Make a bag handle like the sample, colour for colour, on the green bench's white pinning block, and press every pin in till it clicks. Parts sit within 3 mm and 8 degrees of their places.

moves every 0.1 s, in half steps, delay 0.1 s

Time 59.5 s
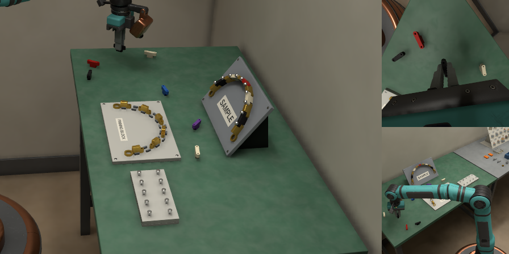C532 R462741738500600500537500593010

R536498361499494498500
R535498362499494498500
R536498361497492499500
R535498362
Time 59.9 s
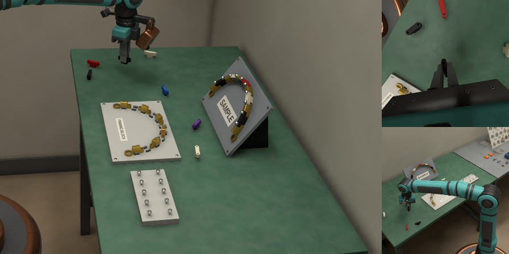C532 R468741716500600501533499594010

R536498362497492499500
R536498361
R537496362499494498500
R536498363500494500500
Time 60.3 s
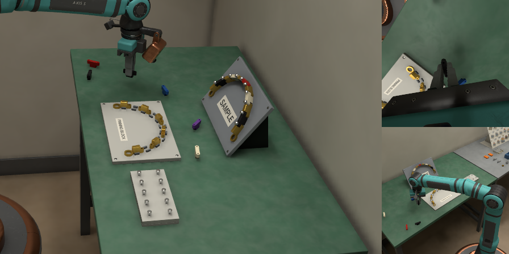C532 R473741696500600500530500595010

R534504366500492500500
R532512376
R522528410498496499500
R512538447
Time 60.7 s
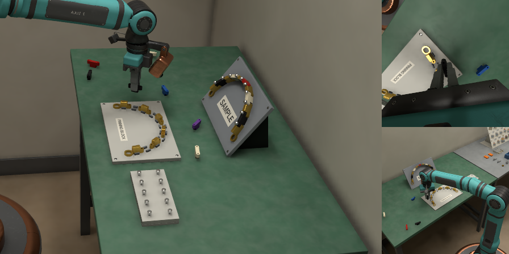C532 R479743675499600501527499596010

R504536478498498499500
R500526492
hold
R499504498
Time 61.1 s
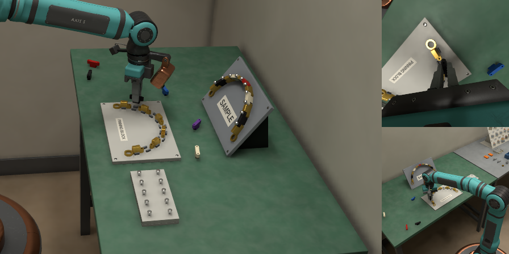C532 R480748671500600500526500597010

hold
hold
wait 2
R497502497
R497506495
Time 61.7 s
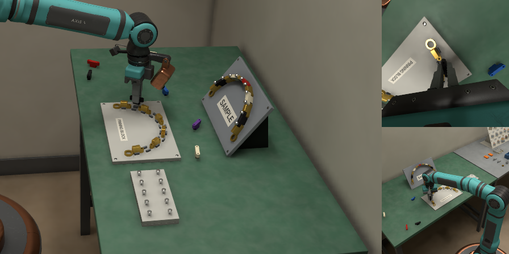C532 R480749671500600500526500597010

R495506489
R494504485
R494502485
R494502487
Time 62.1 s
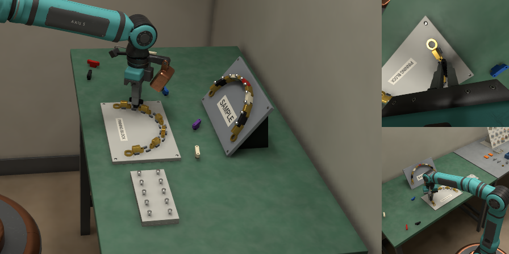C532 R480750669500600500526500597010

R496504493
R497508497
R498508499
R498506499500500500516
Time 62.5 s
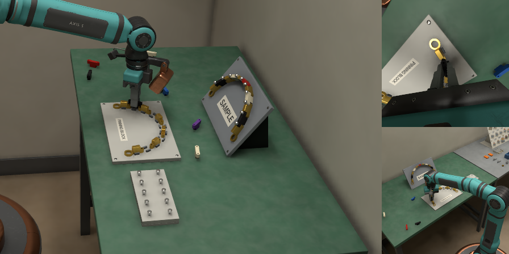C532 R479751668500600500526500597010

R498502499
hold
hold
hold
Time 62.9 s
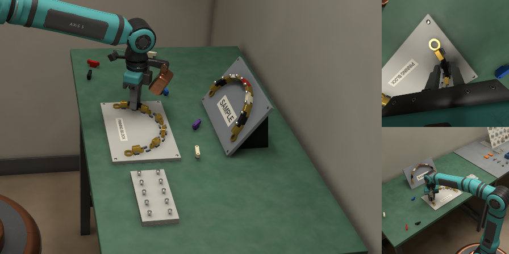C532 R479752668500600500526500597026

hold
R498486499
R499472502
R501456518
R503450543
R504456578500498500500
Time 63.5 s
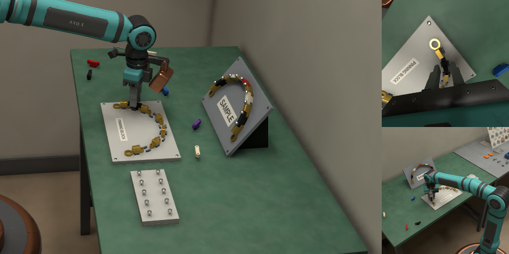C532 R479749669500600500526500597026

R507470606
R507484627
R508492634
R508496636502498500500
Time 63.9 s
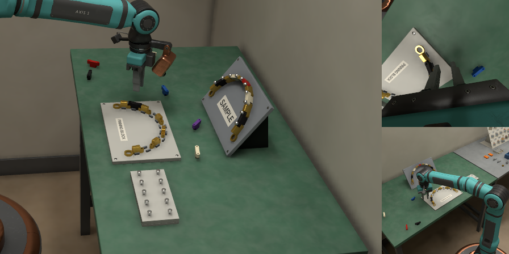C532 R481743686500600499525501597026

R509498638
R508498638502498500500
R508496638
R509498638502498500500
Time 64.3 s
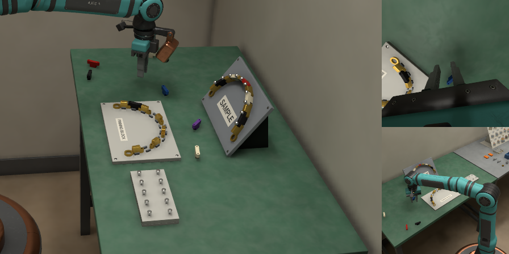C532 R483743709500600499524501597026

R509498638
R508498636
R508498636
R508498636502498500500
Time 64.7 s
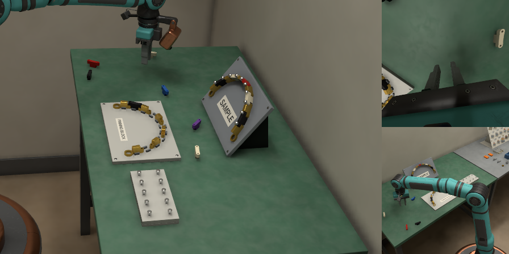C532 R484743732500600499523500597026

R508498636
R508504632
R507510621
R505520593
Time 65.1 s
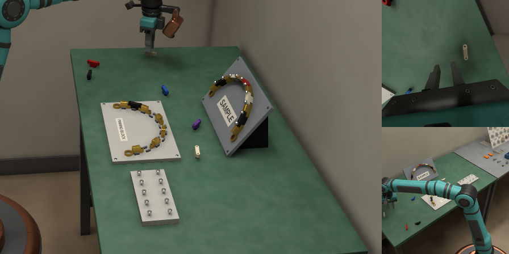C532 R486743752500600500523500597026

R503528559
R500526529
R498520511
hold
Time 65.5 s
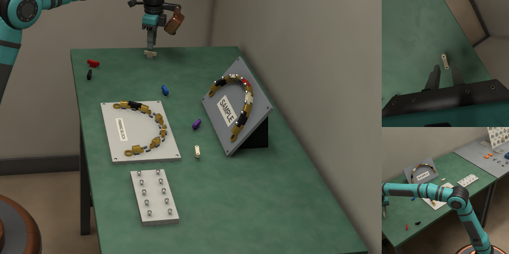C532 R487748764500600500522500597026

R498502498500498500500
hold
hold
hold
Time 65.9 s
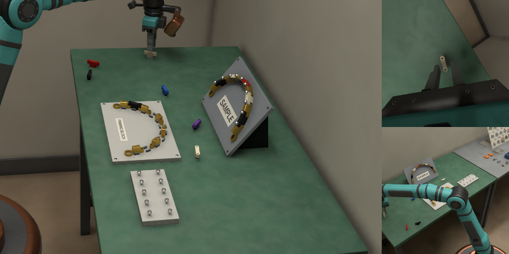C532 R487749765500600500522500598026

R497512495
R494524493500498500500
R496532493
R497526495
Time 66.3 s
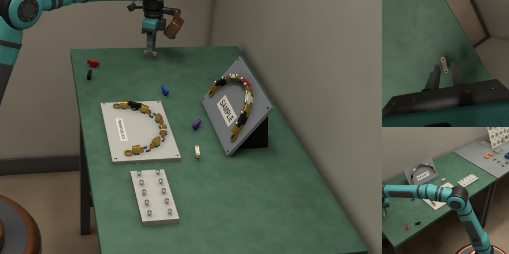C532 R486752764500600500521500598026

R497516496
R498508498
hold
hold
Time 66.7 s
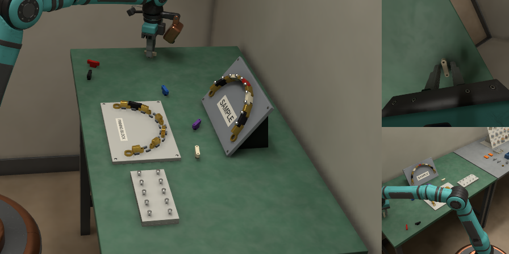C532 R486755764500600500521500598026

R498496498500500500474
hold
hold
hold
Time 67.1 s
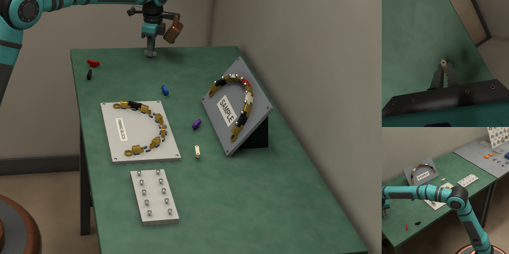C532 R486755764500600500521500598010

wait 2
R500482498
R499466496
R500442482502504500500
R500428461500508500500
R505432425500514500500
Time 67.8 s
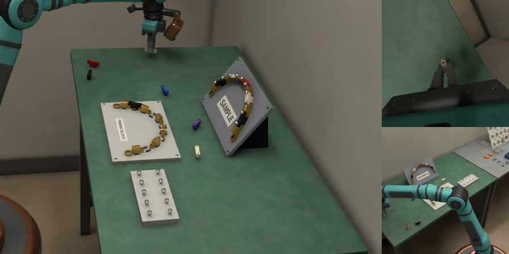C532 R487750763500600500522500598010

R508446391500518500500
R510466366500522500500
R511480354500524500500
R510490350500524500500
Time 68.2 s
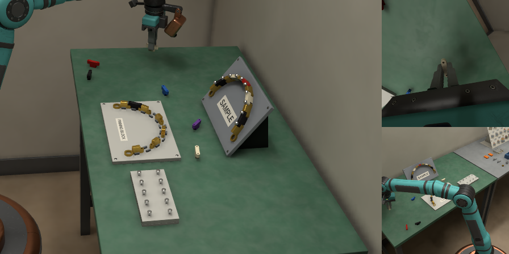C532 R488742748500600500530500595010

R511496350498524501500
R512498349498524501500
R511498349497524499500
R510496349499524498500
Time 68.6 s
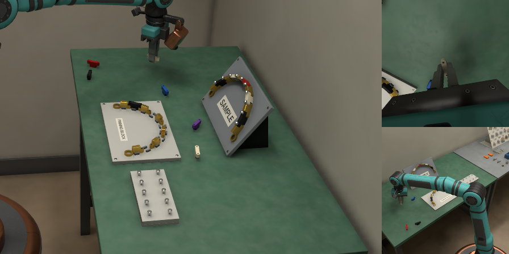C532 R490741721499600501545500590010

R510496350499524498500
R512496349499524498500
R512498350497524499500
R513498348497524499500
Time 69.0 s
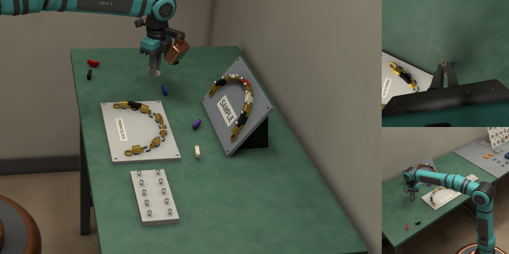C532 R492741700500600501555499583010

R511498350498524501500
R510502352498524501500
R511510362500522500500
R508526394499518498500
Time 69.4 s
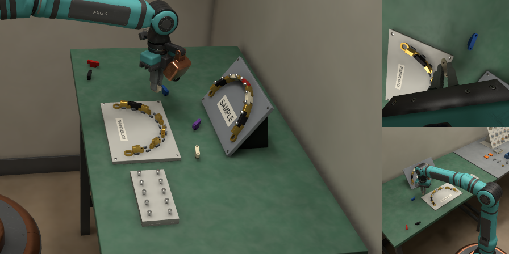C532 R494741675500600501566500575010

R505538432
R502538467
R500528489497502500500
hold
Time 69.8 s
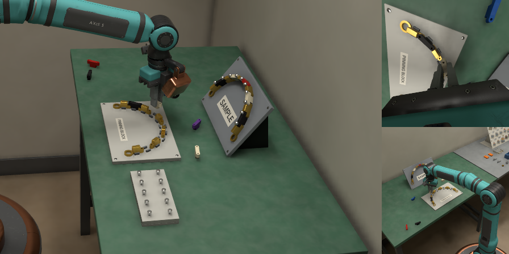C532 R496747661500600500572500570010

R499504499
R499500499
hold
hold
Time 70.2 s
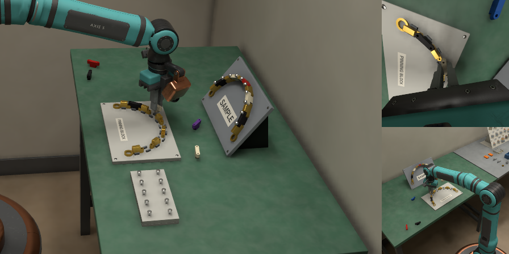C532 R496749661500600500572500569010

hold
R497502497
R496506496
R491508492
R487504487
R487502487
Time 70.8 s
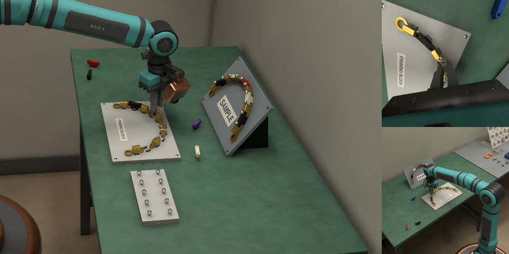C532 R495750661500600500572500569010

R490502490
R494506494
R496508499
R496508499
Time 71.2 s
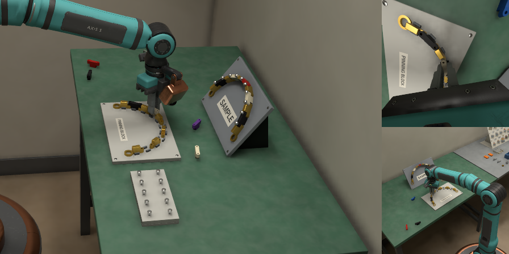C532 R494751659500600500572500569010

R497506500501500499516
R499502499
hold
R499498499
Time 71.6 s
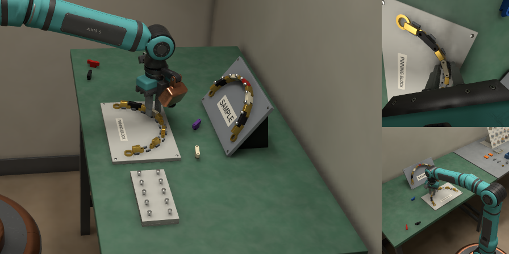C532 R494752659500600500572500569026

hold
hold
R499484499
R496468501
R483452520500496500500
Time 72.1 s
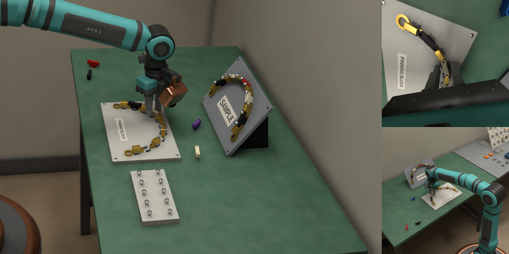C532 R494751659500600500572500569026

R465448544500490500500
R443458576500486500500
R429472599500482500500
R418484614500480500500
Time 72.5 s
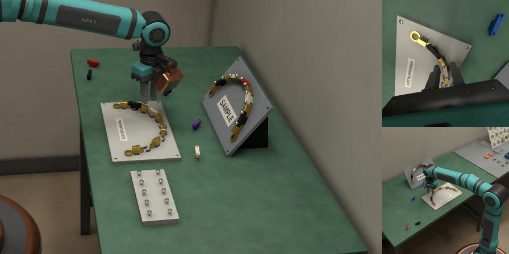C532 R488744667500600500568500573026

R414492619501480501500
R411496621501480502500
R411498623501480502500
R412498622501480502500
